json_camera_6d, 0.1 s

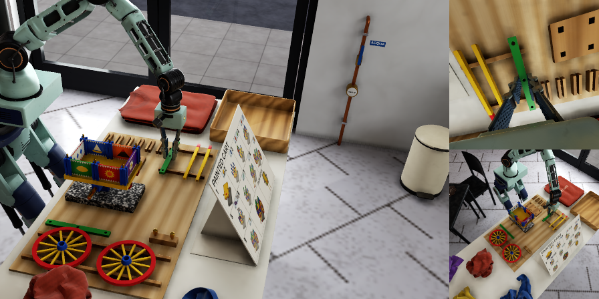R -189 12 1767, -7 82 57, -98 -17 12, 17. Base. Camera 1070, 7 -82 -57
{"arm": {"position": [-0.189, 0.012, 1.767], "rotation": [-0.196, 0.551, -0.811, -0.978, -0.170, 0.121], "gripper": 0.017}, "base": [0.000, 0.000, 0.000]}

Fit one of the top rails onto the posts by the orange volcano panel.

{"arm": {"position": [-0.190, 0.008, 1.762], "rotation": [-0.179, 0.553, -0.813, -0.981, -0.161, 0.106], "gripper": 0.000}, "base": [0.000, 0.000, 0.000]}
